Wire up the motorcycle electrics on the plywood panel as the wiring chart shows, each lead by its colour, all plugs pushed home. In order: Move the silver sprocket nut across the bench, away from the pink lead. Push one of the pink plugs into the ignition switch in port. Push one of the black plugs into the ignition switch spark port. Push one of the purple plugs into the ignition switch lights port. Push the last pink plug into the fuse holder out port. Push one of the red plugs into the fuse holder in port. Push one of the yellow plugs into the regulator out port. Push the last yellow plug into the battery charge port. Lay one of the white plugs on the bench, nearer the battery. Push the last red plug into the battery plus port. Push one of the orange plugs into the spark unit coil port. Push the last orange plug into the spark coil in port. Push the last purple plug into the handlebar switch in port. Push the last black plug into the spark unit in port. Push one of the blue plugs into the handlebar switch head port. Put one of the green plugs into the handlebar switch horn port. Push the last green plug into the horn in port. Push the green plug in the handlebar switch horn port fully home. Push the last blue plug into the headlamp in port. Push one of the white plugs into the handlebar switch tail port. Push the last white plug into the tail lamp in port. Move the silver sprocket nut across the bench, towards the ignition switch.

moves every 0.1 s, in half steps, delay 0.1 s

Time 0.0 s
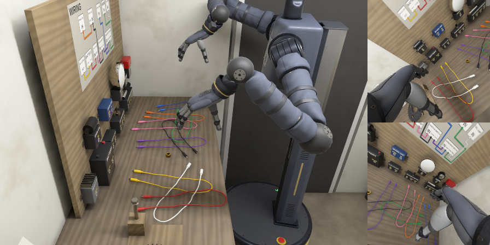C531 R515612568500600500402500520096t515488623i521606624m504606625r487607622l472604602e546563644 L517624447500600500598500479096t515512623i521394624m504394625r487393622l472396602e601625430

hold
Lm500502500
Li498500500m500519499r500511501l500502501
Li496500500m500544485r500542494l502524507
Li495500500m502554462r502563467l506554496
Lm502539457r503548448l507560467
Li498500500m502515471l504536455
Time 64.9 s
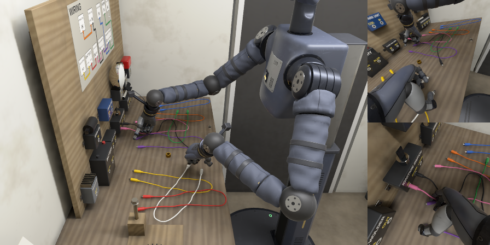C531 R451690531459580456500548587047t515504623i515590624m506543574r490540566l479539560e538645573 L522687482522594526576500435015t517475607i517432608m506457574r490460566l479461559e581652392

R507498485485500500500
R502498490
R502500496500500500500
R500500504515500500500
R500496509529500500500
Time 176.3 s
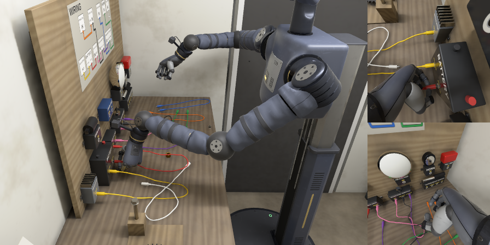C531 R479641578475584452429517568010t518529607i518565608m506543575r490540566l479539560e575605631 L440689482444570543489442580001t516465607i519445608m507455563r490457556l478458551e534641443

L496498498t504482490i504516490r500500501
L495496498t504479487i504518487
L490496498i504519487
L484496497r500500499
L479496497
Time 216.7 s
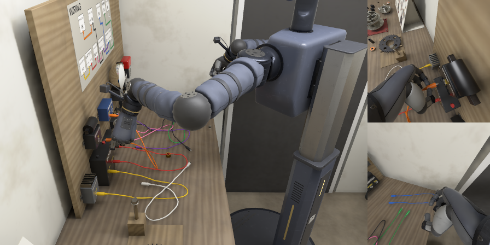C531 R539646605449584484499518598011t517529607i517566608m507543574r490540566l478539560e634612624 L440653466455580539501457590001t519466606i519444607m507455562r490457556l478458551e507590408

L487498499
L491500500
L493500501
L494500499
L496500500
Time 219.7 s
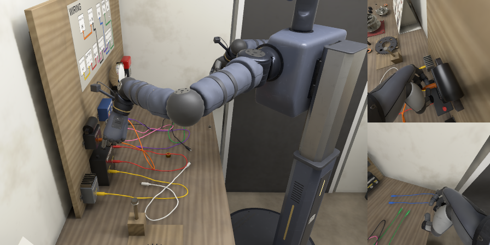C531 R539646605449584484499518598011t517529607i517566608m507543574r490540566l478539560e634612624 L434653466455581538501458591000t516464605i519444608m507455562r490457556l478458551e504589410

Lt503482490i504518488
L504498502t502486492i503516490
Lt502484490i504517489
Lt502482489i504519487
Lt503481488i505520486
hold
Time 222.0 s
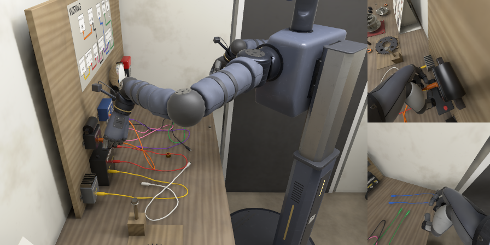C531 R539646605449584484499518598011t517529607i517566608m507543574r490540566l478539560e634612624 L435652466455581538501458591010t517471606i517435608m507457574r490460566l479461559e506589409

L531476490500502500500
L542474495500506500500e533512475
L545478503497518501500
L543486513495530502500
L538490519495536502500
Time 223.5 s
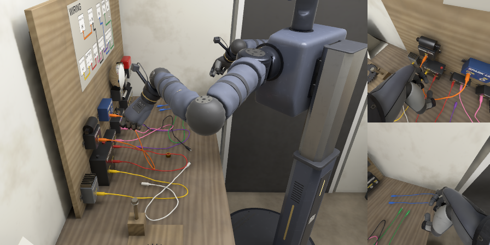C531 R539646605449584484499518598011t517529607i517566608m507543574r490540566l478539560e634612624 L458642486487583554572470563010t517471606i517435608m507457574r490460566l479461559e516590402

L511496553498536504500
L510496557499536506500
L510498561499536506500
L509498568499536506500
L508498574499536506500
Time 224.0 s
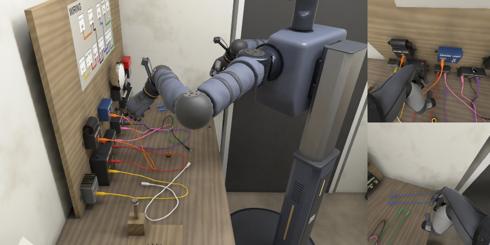C531 R539646605449584484499518598011t517529607i517566608m507543574r490540566l478539560e634612624 L462642502502584554591475535010t517471606i517435608m507457574r490460566l479461559e507589408

L505498581499536506500
L506498590502536505500
L505498596502534505500
L503498600502530505500
L501500590502524505500
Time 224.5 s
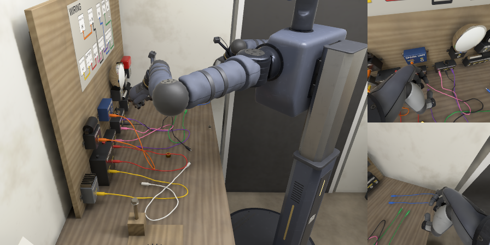C531 R539646605449584485499518598011t517529607i517566608m507543574r490540566l478539560e634612624 L463641527515584552598480503010t517471606i517435608m507457574r490460566l479461559e492587424

L500500572501518503500
L501498551501512503500
L501498533501508503500
L501500518
hold
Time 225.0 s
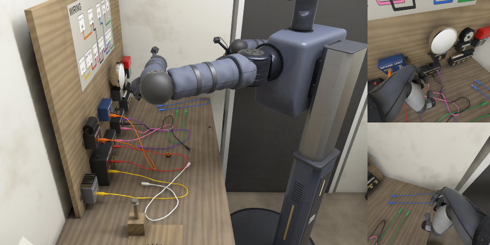C531 R539646605449584484499518598011t517529607i517566608m507543574r490540566l478539560e634612624 L463641541519584550598482492010t517471606i517435608m507457574r490460566l479461559e485586434

hold
hold
B500500502
B500500510
B500500521
L499500497 B500500532
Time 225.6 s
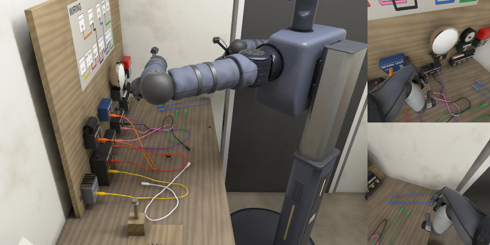C531 R536646603449584483496518598011t517529607i517566608m507543574r490540566l478539560e631612625 L462641537517584551598483495010t517471606i517435608m507457574r490460566l479461559e487586431

R497500497 L498500495 B500500542
B500500551
B500500559
L501500498 B500500565
B500500571
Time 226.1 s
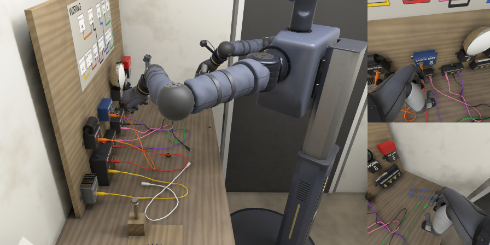C531 R516646585454584473477518596011t517529607i517566608m507543574r490540566l478539560e604612626 L457641505507584553597483515010t517471606i517435608m507457574r490460566l479461559e503586406

R499498497 B500500575
B500500577
L501498498 B500500577
B500500577
B500500575
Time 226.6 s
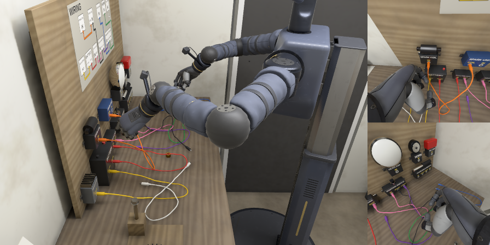C531 R496646556462584462453518586011t517529607i517566608m507543574r490540566l478539560e574612620 L460641464493584553590482540010t517471606i517435608m507457574r490460566l479461559e527587383

B500500571
B500500566
B500500559
R501500503 L499500502 B500500551
B500500542
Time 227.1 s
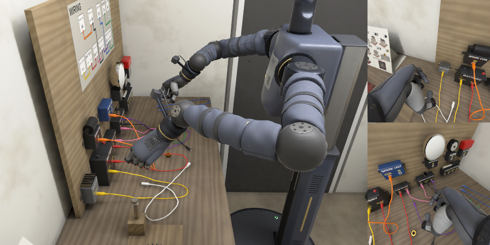C531 R484646523474585453431518570011t517529607i517566608m507543574r490540566l478539560e539612603 L474641424479584549576482563010t517471606i517435608m507457574r490460566l479461559e565586363

B500500532
R501500503 L500500504 B500500522
B500500511
R500500504 L498500504
hold
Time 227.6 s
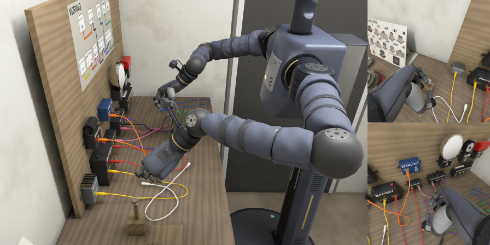C531 R483646513477584451426518565011t517529607i517566608m507543574r490540566l478539560e531612598 L480641414475584548571482568010t517471606i517435608m507457574r490460566l479461559e574587360

hold
hold
R501500498
hold
hold
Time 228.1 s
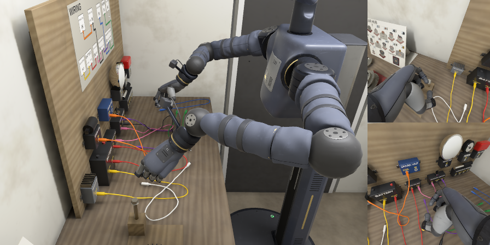C531 R483646514477584451426518565011t517529607i517566608m507543574r490540566l478539560e532612598 L480642415475584548571483568010t517471606i517435608m507457574r490460566l479461559e574587360

R500500500500502500500
R497502501502508501500
R496508500501516503500
R491518500503524503500
R484528502505530504500
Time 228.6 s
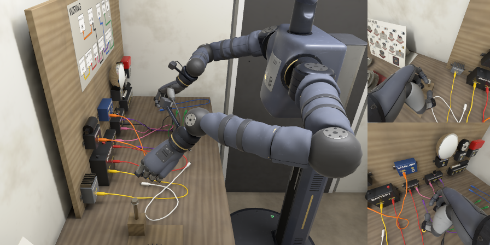C531 R481648514471585455434516573011t517529607i517566608m507543574r490540566l478539560e530614594 L480641415475584548571483568010t517471606i517435608m507457574r490460566l479461559e574587360

R477536503505534504500
R474540504505534502500
R472544505505534502500e487522455
R472548505505534502500e487518455
R472550503505534502500
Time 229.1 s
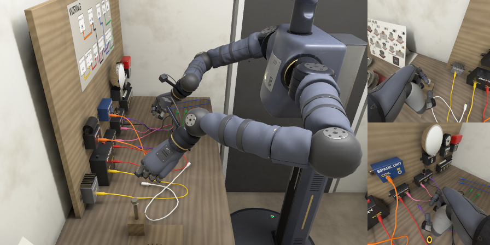C531 R474658516457585470457511590011t517529607i517566608m507543574r490540566l478539560e527620585 L480641415475584548571483568010t517471606i517435608m507457574r490460566l479461559e574587360

R472552503507534503500
R472554505508534501500
R472556503506532501500
R474558504505532502500
R477560503506532501500e499518438
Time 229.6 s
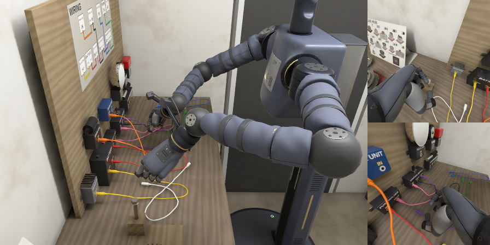C531 R465675517449586492491504600011t517529607i517566608m507543574r490540566l478539560e526628567 L480641415475584548571483568010t517471606i517435608m507457574r490460566l479461559e574587360

R482554501504530500500e499514443
R488546501504524500500e502514451
R495536502503516499500e504510462
R497524501502510501500
R500512500502506501500
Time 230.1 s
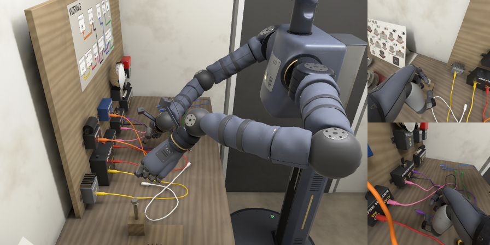C531 R462687518449586506511500599011t517529607i517566608m507543574r490540566l478539560e527631554 L480641415475584548571483568010t517471606i517435608m507457574r490460566l479461559e574586360

R503504499500502500500
hold
hold
hold
R487500505
R475506511
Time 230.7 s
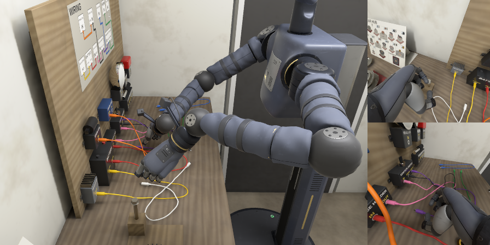C531 R462687518449586506512500599011t517529607i517566608m507543574r490540566l478539560e527631553 L480642415475584548571483568010t517471606i517435608m507457574r490460566l479461559e574586360

R475524513500498500500
R480542511
R489540506
R497528501
R500520500
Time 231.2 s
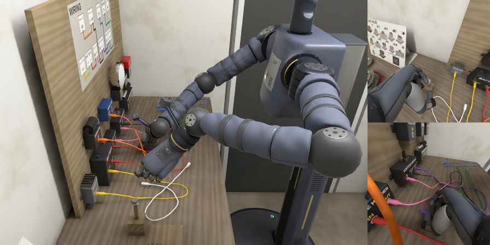C531 R456695521449586506511500599011t517529607i517566608m507543574r490540566l478539560e528633550 L480642415475584548571483568010t517471606i517435608m507457574r490460566l479461559e574586360

R500518500
R500514500
R502510501
hold
R500502500
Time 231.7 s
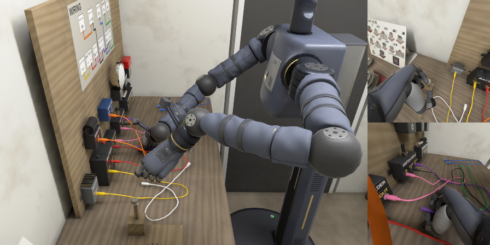C531 R457699521449586506511500599011t517529607i517566608m507543574r490540566l478539560e529634548 L480642415475584548571483568010t517471606i517435608m507457574r490460566l479461559e574586360

Rt500504500i501495500
Rt500505500i501494500
Ri501494500
Ri500494500
Rt500501500i500494500
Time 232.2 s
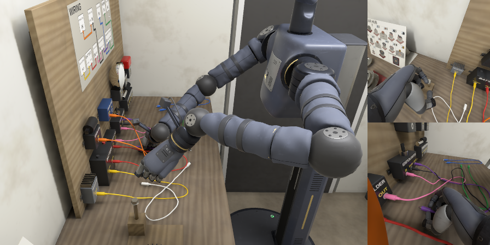C531 R456699521449586506511500599004t517533607i518560608m507543574r490540566l478539560e529634548 L480642415475584548571483568010t517471606i517435608m507457574r490460566l479461559e574586360

Rt500502500i501494500
Rt500500499i500499499
Rt501503497i501496496m500500499r500500499l500500499
Rt501508495i502492494m500500497r500500497l501500497
Rt501511494i502489493
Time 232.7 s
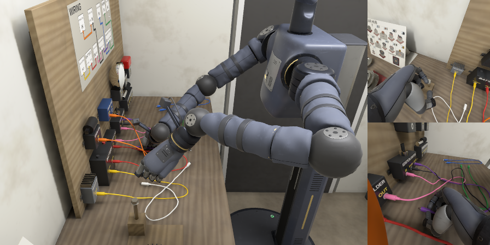C531 R456699521449586506511500599001t518534606i519556608m507543573r490540565l478539559e529634548 L480642415475584548571483568010t517471606i517435608m507457574r490460566l479461559e574586360

Rt500507496i501492495m500500497r500500497l501501497
Rt500503498i498495497m500500497r500500497
Rm500500497r500500497l500500498
Rm500500497r500500497l500500498
R500498500i501494497m500500497l500500498
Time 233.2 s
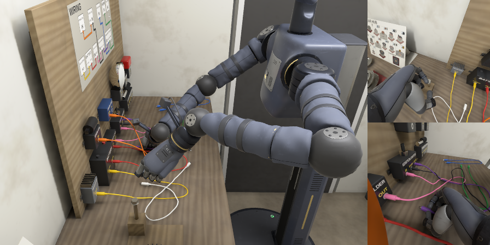C531 R456699521449586506511500599001t518534606i518556608m507543568r490540560l479540555e529634548 L480642415475584548571483568010t517471606i517435608m507457574r490460566l479461559e574586360

R500494500m500500497r500501497l500501498
R500488500
R500482500m500501498l500501498
R501478503r499501499
R501474503e489488515
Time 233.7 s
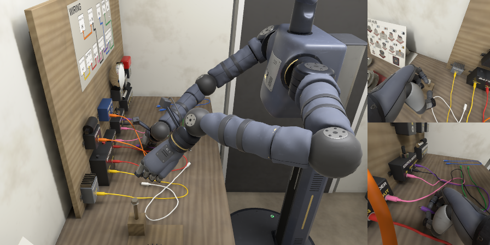C531 R456697521449586506511500599001t518534606i518556608m507544564r491541557l479541552e528634549 L480642415475584548571483568010t517471606i517435608m507457574r490460566l479461559e574586360

R500472500
R500480500m500501499r500501499
R500494500
hold
hold
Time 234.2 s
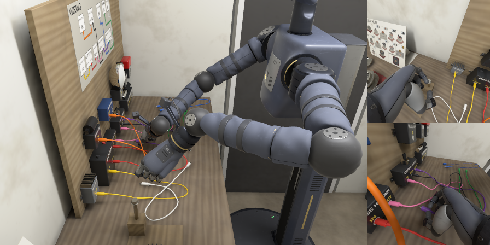C531 R456692521449586506511500599002t518534606i518556608m507545563r490543556l478541551e527631552 L480641415475584548571483568010t517471606i517435608m507457574r490460566l479461559e574587360

R500476509
R503454523
R503446552498500499500t500504497i501493496
R505450581496498500500t501505497
R505464601493498501500t501507497i502491495e514482611
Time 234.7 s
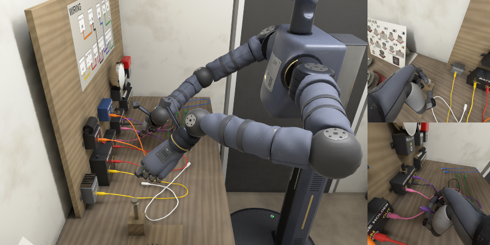C531 R457682529449586505511501599002t518534606i518556608m507545563r490543556l478541551e526630560 L480642415475584548571482568010t517471606i517435608m507457574r490460566l479461559e574587360

R505478607491496500500t501508496i502490494e523480611
R503488606489496500500t501507496i502491495l500501500e534484605
R502494608488496501500t500504498i501495497e541486599
R500502607488496501500e546484593
R497506608488496501500e548482583
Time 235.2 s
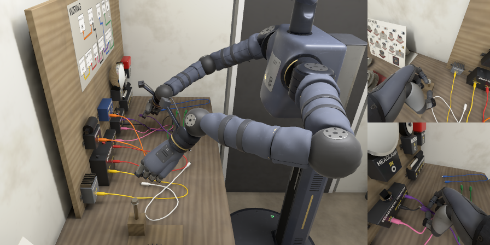C531 R457678560448585493507512599002t518534607i519556608m507545563r490543556l478542551e535624595 L480642415475584548571482568010t517471606i517435608m507457574r490460566l479461559e574587360

R495510609487496501500e549482572
R491516608487496501500e548482563
R486522605487494501500t500505497i501494497e541484549
R480526598488494501500t501506496i502493496e532488536
R476526583491496500500t501507496i502492495
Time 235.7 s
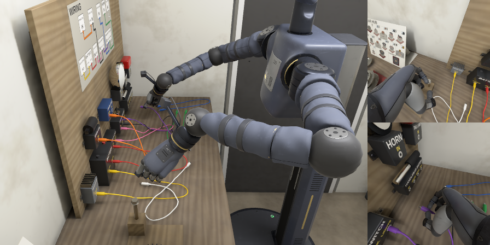C531 R453683589448583481502524597002t518534607i519556608m507545563r490543556l478542551e547620610 L480641415475584548571483568010t517471606i517435608m507457574r490460566l479461559e574586360

R472526562492498499500t501508495i502491494
R471524540t501509495i501490494
R475520522t501511494i501489493
R480514511
R486510502499500502500t501509495i502490494
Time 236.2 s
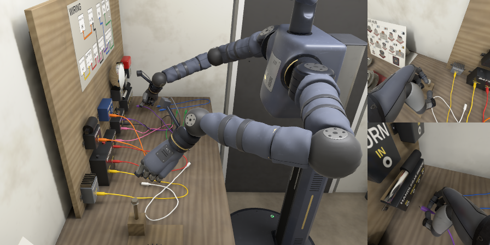C531 R446689599449583477501528596002t518534607i519556608m507545563r490543556l478542551e545621608 L480642415475584548571483568010t517471606i517435608m507457574r490460566l479461559e574587360

R493504501t500505497i501494497
Rt500504497i500495497
hold
hold
hold
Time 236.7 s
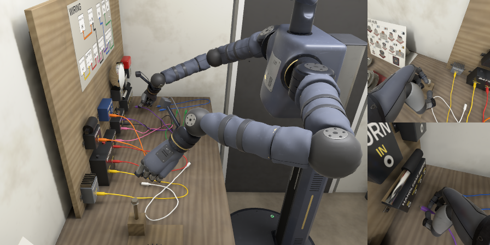C531 R445690599449583477501528596002t518534606i518556608m507545563r490543556l478542551e544622607 L480641415475584548571483568010t517471606i517435608m507457574r490460566l479461559e574587360

hold
R491500500501494498500
R482498501502488496500
R479498502501486494500
R479500502501488494500
R483500499501492498500
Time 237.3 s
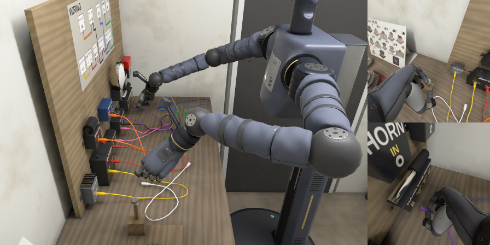C531 R442690599454584473494527596002t518534606i518556608m507545563r490543556l478542551e541621604 L480641415475584548571483568010t517471606i517435608m507457574r490460566l479461559e574587360

R487498499
R490498502500500500500
R493500501
R494500499
R495500502
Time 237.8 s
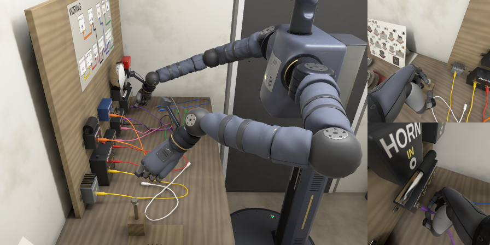C531 R439690599455585472492527596002t518534606i518556608m507545563r490543556l478542551e539621602 L480641415475584548571483568010t517471606i517435608m507457574r490460566l479461559e574587360

R496500500
R496500500
R496498500t501506497i502493496
R496498500t501507496i502492495
Rt501508495i502490494
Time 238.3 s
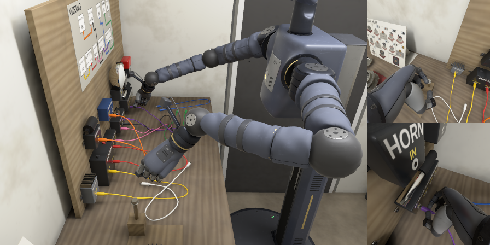C531 R438690599455585472492527596002t517534606i519556608m507545563r490543556l478542551e539621602 L480641415475584548571483568010t517471606i517435608m507457574r490460566l479461559e574587360

R496500498t501509495
Rt502510494i502488493
hold
hold
R496500498t502513493i503487492
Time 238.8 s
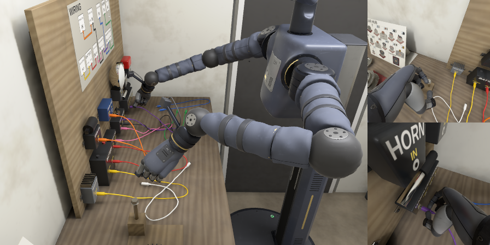C531 R438690599455585472492527596002t517534606i518556608m507545563r490543556l478542551e538621601 L480641415475584548571483568010t517471606i517435608m507457574r490460566l479461559e574587360

Rt503518488i504482487
R490498498t503519488i504481487
R485496495t503521487i504480486
R480496495i504480486
R478496495
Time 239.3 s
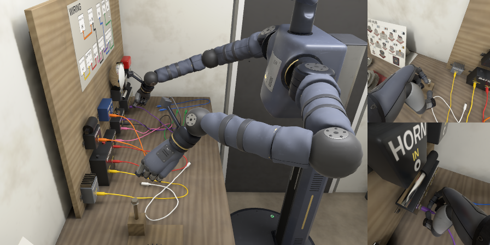C531 R437690599455585473492527596001t517534607i519556608m507545563r490543556l478542551e538621600 L480641415475584548571483568010t517471606i517435608m507457574r490460566l479461559e574587360

R476496494
R476496494
R479496493 L496502498
R483496494
R489498495
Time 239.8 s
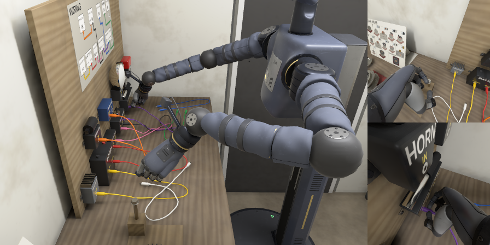C531 R435689599455585473493527596001t514535607i519556609m507545563r490543556l478542551e535621597 L480641415475584548571483568010t517471606i517435608m507457574r490460566l479461559e574587360

R497498497 L497502501
R503500497
R508500497t507521486
R511500496e506494511
R511500496
